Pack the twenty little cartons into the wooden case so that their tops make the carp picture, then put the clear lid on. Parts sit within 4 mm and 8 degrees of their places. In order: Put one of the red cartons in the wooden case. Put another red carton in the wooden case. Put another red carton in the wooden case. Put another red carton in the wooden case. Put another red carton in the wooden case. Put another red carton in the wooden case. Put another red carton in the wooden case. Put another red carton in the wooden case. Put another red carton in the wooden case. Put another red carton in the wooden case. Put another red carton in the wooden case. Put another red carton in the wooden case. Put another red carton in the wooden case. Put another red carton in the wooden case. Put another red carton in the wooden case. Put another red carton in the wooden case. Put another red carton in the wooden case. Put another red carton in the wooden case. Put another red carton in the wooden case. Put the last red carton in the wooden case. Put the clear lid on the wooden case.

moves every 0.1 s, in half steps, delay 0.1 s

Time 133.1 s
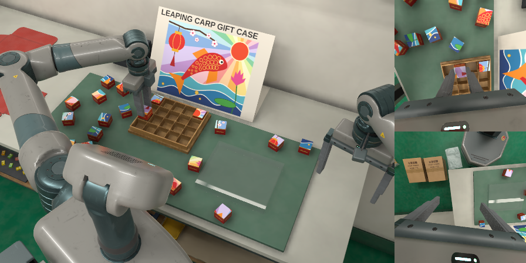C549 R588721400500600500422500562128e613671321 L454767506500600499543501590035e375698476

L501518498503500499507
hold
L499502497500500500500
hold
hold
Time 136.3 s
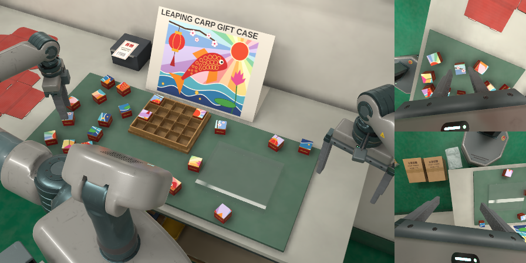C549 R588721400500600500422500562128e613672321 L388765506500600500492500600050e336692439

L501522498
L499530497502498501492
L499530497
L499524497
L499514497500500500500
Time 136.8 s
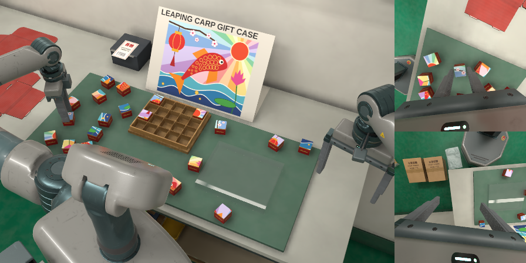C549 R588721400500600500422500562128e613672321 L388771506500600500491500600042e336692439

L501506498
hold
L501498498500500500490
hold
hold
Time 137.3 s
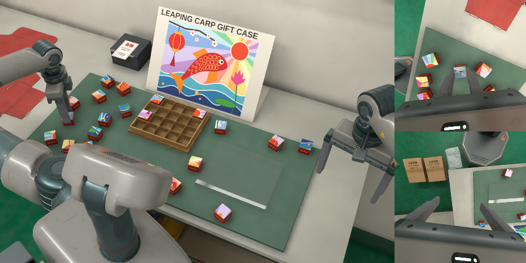C549 R588721400500600500422500562128e613672321 L388772506500600500491500600035e336692439

L499498497500500500495
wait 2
L504488497500502500500
L508476497500506500500
L527460500500518500500
L548448502500532500500e516508526
L582440506500552500500e533510549
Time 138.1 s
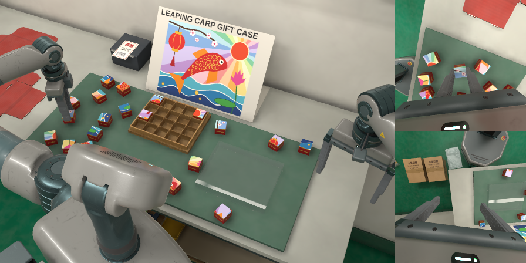C549 R588721400500600500422500562128e613672321 L392767506500600500499500600035e337692441

L612440510500570500500e549512570
L640450512500590500500
L659464515500602500500
L670478516500610500500
L672488515500612500500
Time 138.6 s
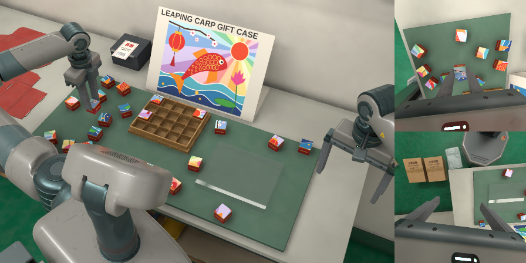C549 R588721400500600500422500562128e613671321 L418759509499600500555501583035e350694458

L675494514501612498500
L675496514501612498500
L675498514501612498500
L675500514501612498500e641508584
L671502514501610498500e644502574
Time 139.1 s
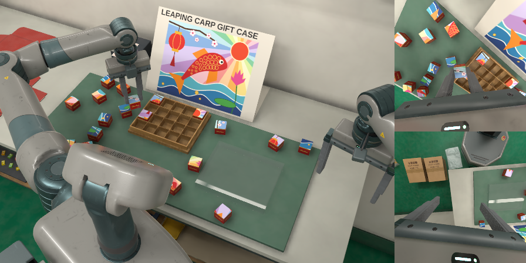C549 R588721400500600500422500562128e613671321 L452759512499600499598501521035e376696477

L662504514501604498500e640502561
L639508511503590499500
L613510509503572499500
L576510505503550499500
L548508502501532498500
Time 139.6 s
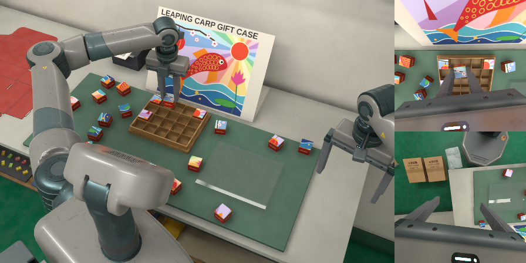C549 R588721400500600500422500562128e613671321 L479761515499600500593501464035e399696486

hold
hold
hold
hold
hold
L501506498
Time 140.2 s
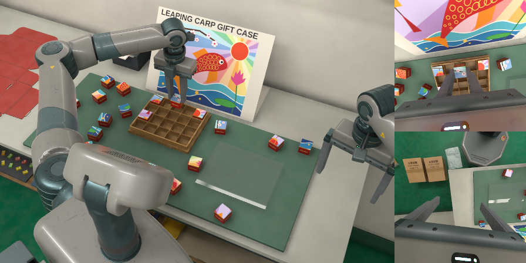C549 R588721400500600500422500562128e613671321 L482762515500600500590500457035e401697487

L502516501
L502532501
L501542498
L501540498
L499532497502500501515
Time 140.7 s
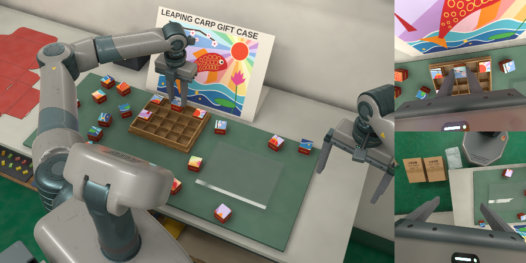C549 R588721400500600500422500562128e613671321 L482768516500600500590500457035e402699487

L501520498502500501507
hold
hold
hold
hold
L499486497
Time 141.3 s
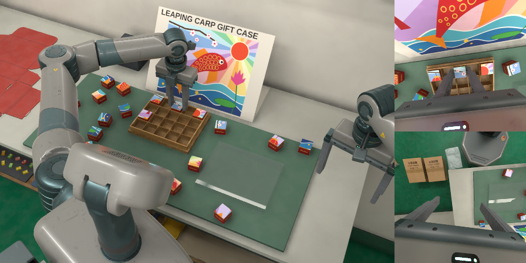C549 R588721400500600500422500562128e613671321 L482771516500600500590501457042e402700487

L500472496500502500503
L508454493
L523442487500500500503
L548442477
L573450468
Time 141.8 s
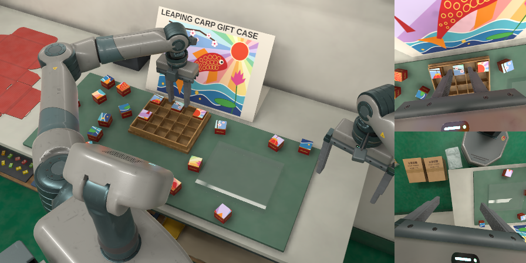C549 R588721400500600500422500562128e613671321 L485763514500600500590500457048e404698487

L602468456e591488516
L625482445e612488515
L643492437
L652494432501500498505
L655496431
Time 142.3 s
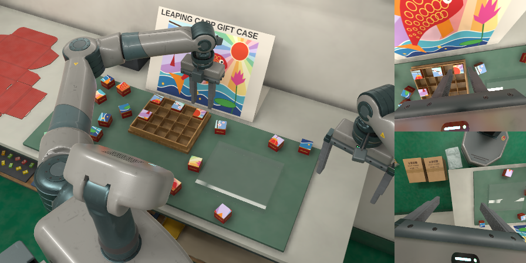C549 R588721400500600500422500562128e613671321 L509759505499600500590501457053e425696490

L657498431501500498497
L657498431
L657498431e659496472
L657498431
L657498431
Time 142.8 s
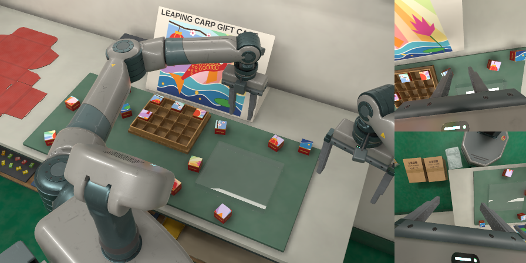C549 R588721400500600500422500562128e613671321 L540759492499600500590501457050e455696486

L657498431
L656500430501498498500
L651508434
L643516437
L622522446e626506412
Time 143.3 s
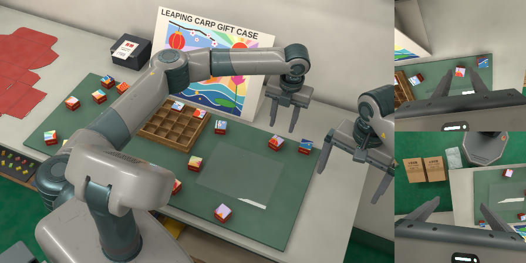C549 R588721400500600500422500562128e613671321 L571760478499600500591501458050e486697472

L597526456
L567522471
L540518483
hold
L506506497
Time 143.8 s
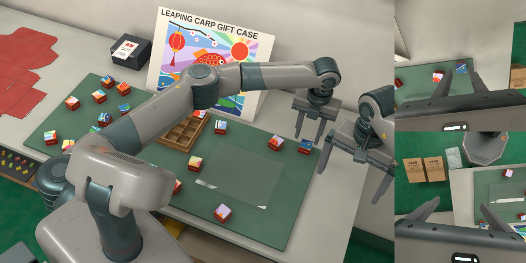C549 R588721400500600500422500562128e613671321 L585765472499600500591500458050e500698461

hold
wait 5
L496496500
hold
hold
L496498500
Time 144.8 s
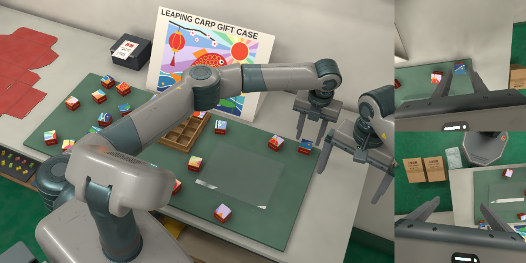C549 R588721400500600500422500562128e613671321 L585765472500600500591500458050e500698461

L496498500
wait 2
L497504501
L496512503
L497524501500498500500
L497532501500498500492
L497532501
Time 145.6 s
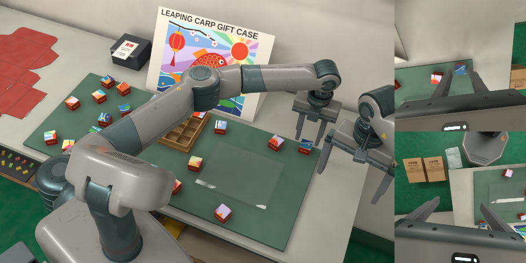C549 R588721400500600500422500562128e613671321 L585768473500600500591500458050e500700461

L497526501
hold
L496506498
hold
L496498498500500500490
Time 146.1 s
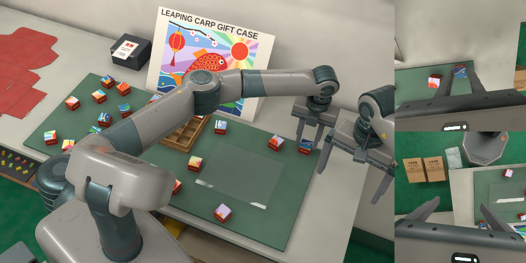C549 R588721400500600500422500562128e613671321 L585772473500600500591500459042e500702461

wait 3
L496498498500500500495
hold
hold
L494488499
L488476501501496498500
L470458505501482498500
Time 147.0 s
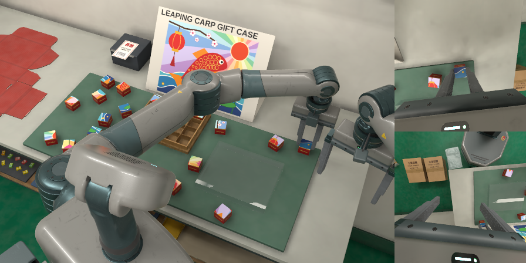C549 R588721400500600500422500562128e613671321 L585771473499600500591501459035e500701462

L449444507500466500500
L416436515498446499500e420472562
L385436517498426499500e395474576
L357448525498408499500e368478585
L338462526497396501500
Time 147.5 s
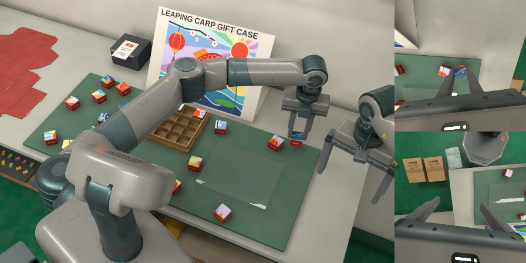C549 R588721400500600500422500562128e613671321 L572761475501600501599499489035e482696474

L325478529497388501500
L321488529496384503500
L319496528496382503500
L319498528496382503500e333508540
L321500529497382501500e334502529
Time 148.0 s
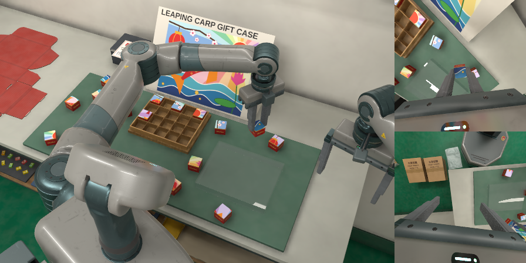C549 R588721400500600500422500562128e613671321 L538757481501600501580499560035e449697487

L321498529499382502500
L321500529499382502500
L322498527499382502500
L322498527497382501500
L322498527497382501500
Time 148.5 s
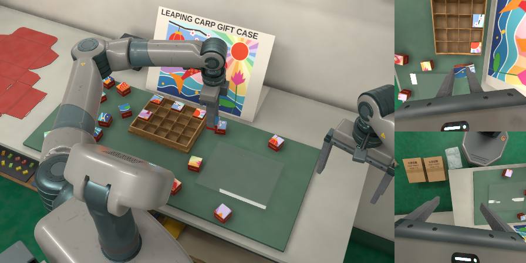C549 R588721400500600500422500562128e613671321 L504757487501600501512499599035e415697489

L321500529497382501500
L322502527499382502500
L329506526499386502500
L339508525499394502500
L361512521499408502500
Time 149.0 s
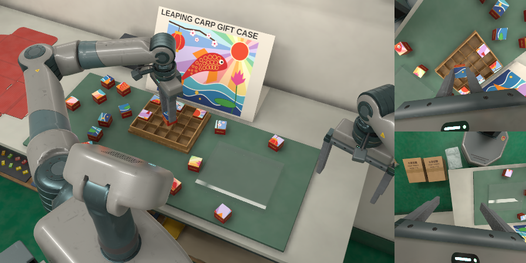C549 R588721400500600500422500562128e613671321 L469758494501600500438500578035e382697480

L388514516500426500500
L422514512500448500500
L450512506500468500500
L474506502499482502500
hold
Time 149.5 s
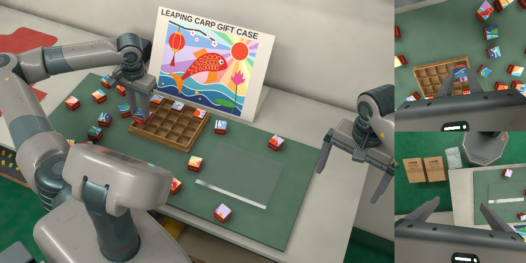C549 R588721400500600500422500562128e613672321 L451761497500600500411500545035e368696472

hold
hold
hold
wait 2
L505498496
hold
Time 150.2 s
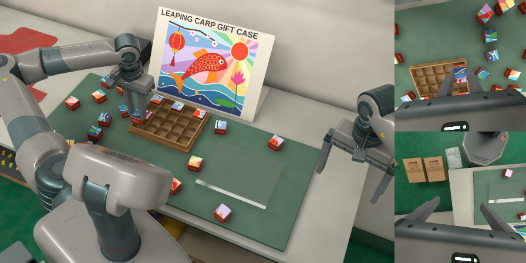C549 R588721400500600500422500562128e613671321 L450761497500600500410500543035e368696472

hold
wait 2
L500500496
L498502495
L499510493
L498520495
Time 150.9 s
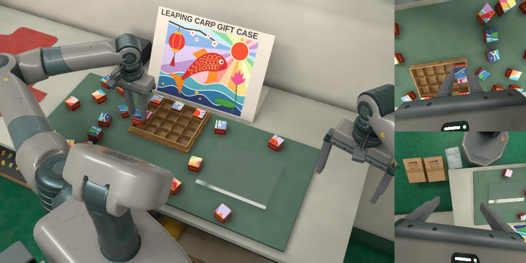C549 R588721400500600500422500562128e613671321 L450762496500600500410500543035e369696472

L500532496
L499540497
L499536497
L499528497503500499515
L499516497503500499507
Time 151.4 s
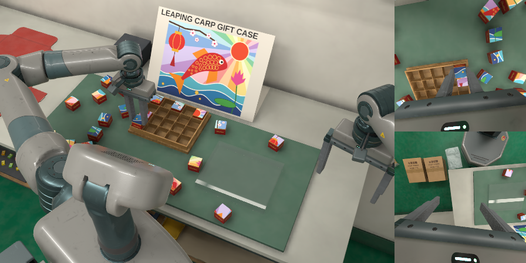C549 R588721400500600500422500562128e613671321 L450769496500600499410500543038e369698472

hold
hold
hold
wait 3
L501488498
L499476497500502500503
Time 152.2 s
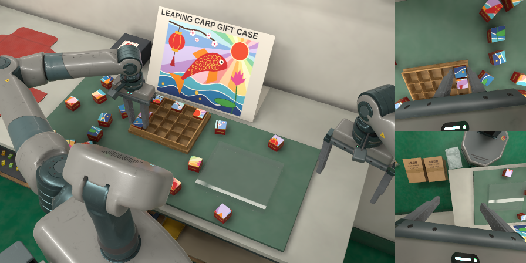C549 R588721400500600500422500562128e613671321 L450770496500600500410500543042e368698472

L491462495500504500500
L477452493500508500506
L449450489500518500500
L421456484500526500500
L388472478500538500500
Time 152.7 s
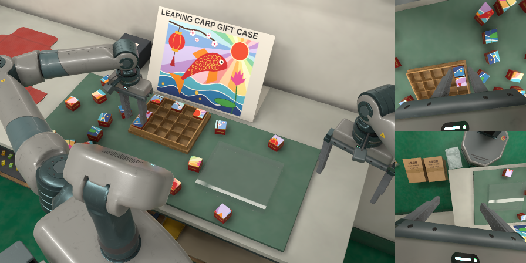C549 R588721400500600500422500562128e613671321 L446763495500600500413500549048e362696468

L363484474500548500500e395480407
L343492473500554500500e386484389
L333496470499558502505
L330498468499558502500
L328502467499560502497
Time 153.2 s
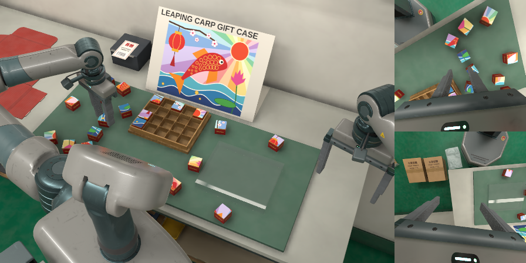C549 R588721400500600500422500562128e613671321 L417760491500600500433500575053e341692446

L332506467500558500500e418488363
L342510470500556500500e433490373
L363516474502548501500e451492394
L389518479501540503500e465498419
L422516485501528503500e478500446
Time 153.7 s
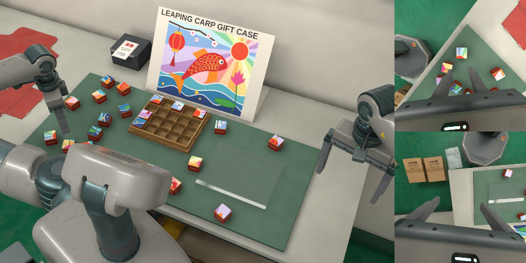C549 R588721400500600500422500562128e613672321 L386763486501600500465500594050e327690422

L451512490e489498469
L474508493500508500500
hold
hold
hold
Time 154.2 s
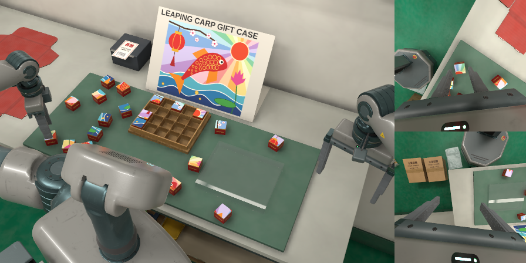C549 R588721400500600500422500562128e613671321 L378765484500600500475500597050e326689417

hold
L499504497
L500512496
L500524496
L502530496500500500492
L501530498
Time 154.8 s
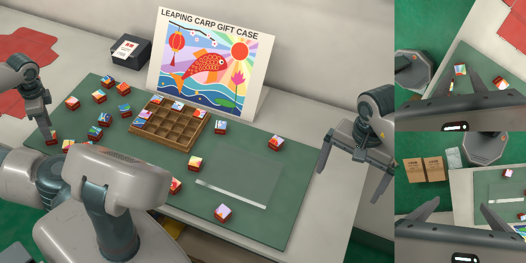C549 R588721400500600500422500562128e613671321 L378768484500600500475500597042e326690418

L501524498
L499514497
hold
hold
L499500497502500501491
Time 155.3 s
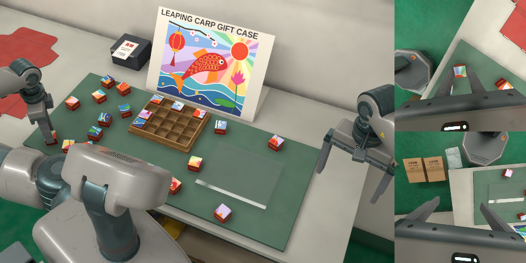C549 R588721400500600500422500562128e613671321 L378772484500600500475500597042e326690418

hold
hold
L501498498500500500495
hold
hold
hold
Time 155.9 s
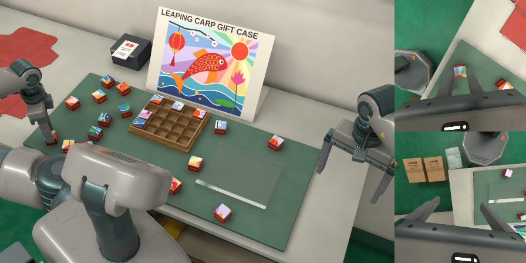C549 R588721400500600500422500562128e613671321 L378772484500600500475500597035e326690418

hold
L499488497
L501478498
L510460498500502500500e502504505
L525446504500504500500
L551438511500508500500
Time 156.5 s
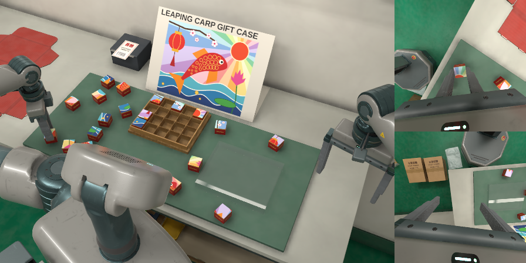C549 R588721400500600500422500562128e613671321 L379767484500600500476500597035e326690418

L578438518500514500500
L612450524500520500500e544506597
L638462529500526500500e561512622
L656478533500528500500
L669488535500530500500
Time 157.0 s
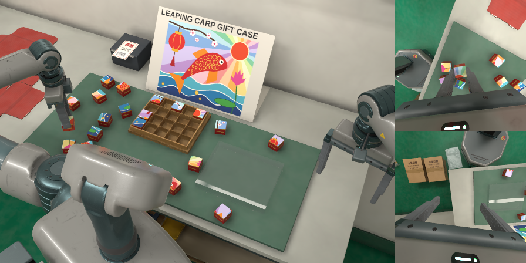C549 R588721400500600500422500562128e613672321 L401758490500600500489500599035e334691436

L672494537500530500500
L675496536500530500500
L675496536501532498500
L675498536501532498500
L675498536501532498500
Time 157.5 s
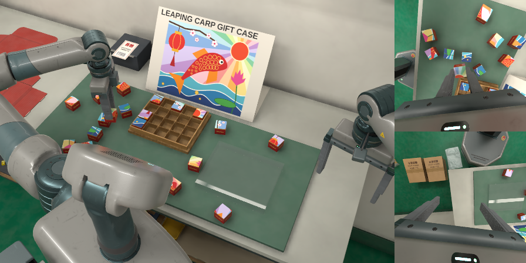C549 R588721400500600499422500562128e613671321 L435758498500600500510500600035e357694464

L675498536501530498500e652518606
L674498538503530499500e658512595
L674498538503530499500
L668502537503530499500
L658504534503528499500
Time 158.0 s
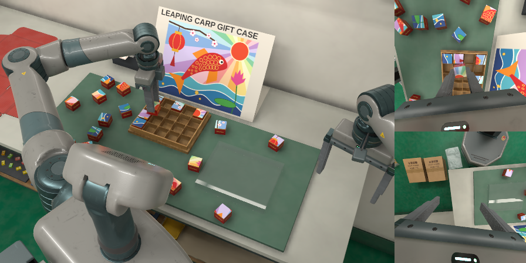C549 R588721400500600500422500562128e613671321 L469758506500600499530501595035e388697482

L636510528503526499500
L610514523503520499500
L576514514501514498500
L547510509501508498500
hold
